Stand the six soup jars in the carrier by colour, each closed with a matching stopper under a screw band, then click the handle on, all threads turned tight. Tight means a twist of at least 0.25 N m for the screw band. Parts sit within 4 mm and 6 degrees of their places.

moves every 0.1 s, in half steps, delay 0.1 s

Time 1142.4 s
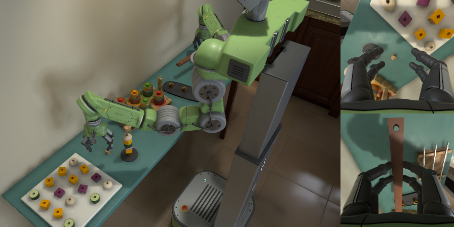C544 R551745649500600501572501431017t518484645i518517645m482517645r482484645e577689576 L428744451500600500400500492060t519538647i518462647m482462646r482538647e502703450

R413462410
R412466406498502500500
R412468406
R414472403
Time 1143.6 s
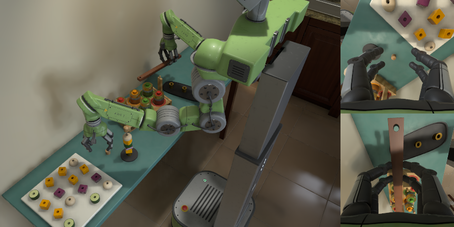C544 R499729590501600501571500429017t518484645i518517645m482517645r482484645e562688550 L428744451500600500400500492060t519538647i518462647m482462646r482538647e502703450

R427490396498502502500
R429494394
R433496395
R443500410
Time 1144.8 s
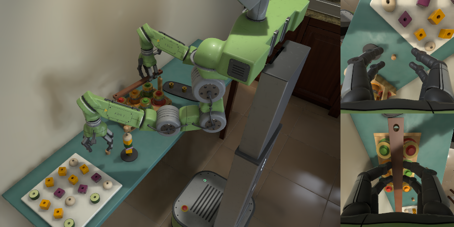C544 R475730555501600500570500429017t518484645i518517645m482517645r482484645e547688540 L428744451500600500400500492060t519538647i518462647m482462646r482538647e502702450

hold
hold
hold
R506498503
hold
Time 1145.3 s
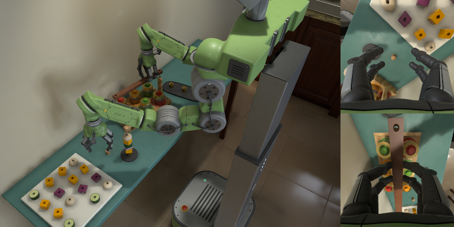C544 R474730555500600500570500429017t518484645i518517645m482517645r482484645e547688540 L427744451500600500400500492060t519538647i518462647m482462646r482538647e502702450

R506498503
hold
hold
R502500500
R502504498500502502500
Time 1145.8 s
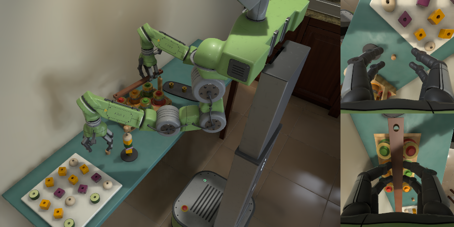C544 R475730555500600500570500429017t518484645i518517645m482517645r482484645e548688540 L427744451500600500400500492060t519538647i518462647m482462646r482538647e502702450

R502510496500504502500
R504526498
R502538500
R502536500
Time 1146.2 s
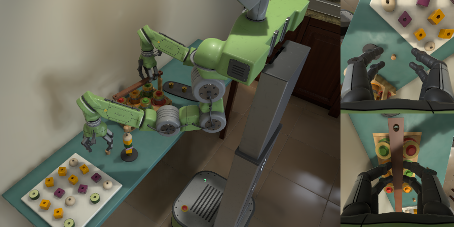C544 R475732554500600500569500427017t518484645i518517645m482517645r482484645e548691539 L427744451500600500400500492060t519538647i518462647m482462646r482538647e502702450

R502522500
R504516500
R506516499
R506516499
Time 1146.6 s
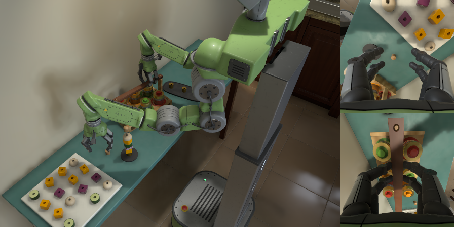C544 R475738555500600500569500427017t518484645i518517645m482517645r482484645e548694539 L428744451500600500400500492060t519538647i518462647m482462646r482538647e502702450

hold
hold
R504506500t500519492i500472487m500472487r500527487
R502500500t500507498i500490497m500490497r500510497
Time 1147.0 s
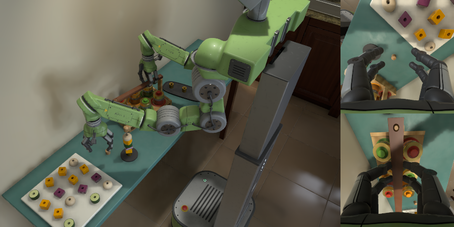C544 R475738555499600500569501427017t518484645i518517645m482517645r482484645e549695539 L428744451500600500400500492060t519538647i518462647m482462646r482538647e502702450

R502498502t500499500i500500501m500500501r500500501
R504494502t500499500i500501500m500501500r500499500
R504482500t500498499i500501499m500501499r500499499
R504466500t500498499i500501499m500501499r500498499
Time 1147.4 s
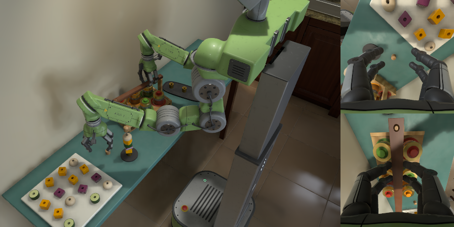C544 R475737555500600500569500427021t518482646i518519646m482519646r482482647e548694540 L427744451500600500400500492060t519538647i518462647m482462646r482538647e502702450

R504446500t500494500i500505500m500505500r500494500
R504434502t500488501i500512501m500512501r500487501
R504428502t500484501i500517501m500517501r500483501
R504430500t500487501r500486501
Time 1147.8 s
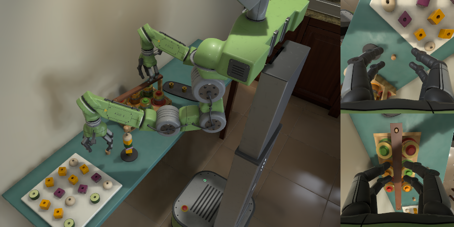C544 R475728555500600500569500427032t518476646i518524646m482524646r482477646e548688540 L427744451500600500400500492060t519538647i518462647m482462646r482538647e502702450

R504444500t500492500i500509500r500491500
R502460500m500504500
R502478502
Rr500499500
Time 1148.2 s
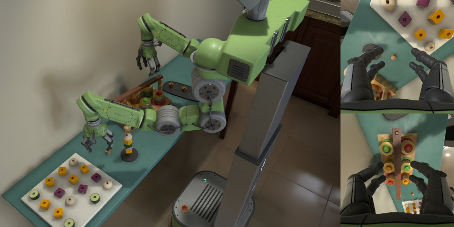C544 R475716555499600500569500427058t518463646i518537646m482537646r482463647e547680540 L427744451500600500400500492060t519538647i518462647m482462646r482538647e502702450

hold
hold
hold
hold
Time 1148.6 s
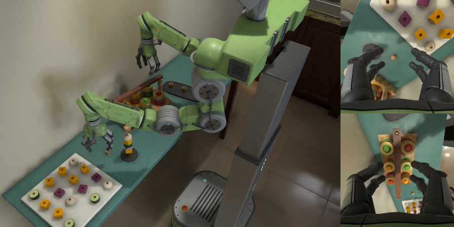C544 R475715555500600500569500427059t518462646i518538646m482538646r482462647e547679540 L427744451500600500400500492060t519538647i518462647m482462646r482538647e502702450

hold
R504498500
hold
hold
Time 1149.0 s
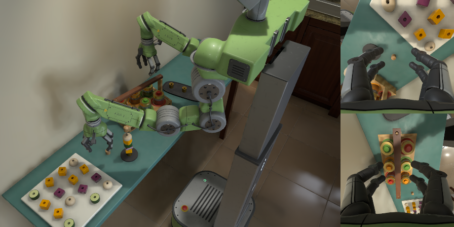C544 R475715555500600500569500427059t518462646i518538646m482538646r482462647e547679540 L427744451500600500400500492060t519538647i518462647m482462646r482538647e502702450

done
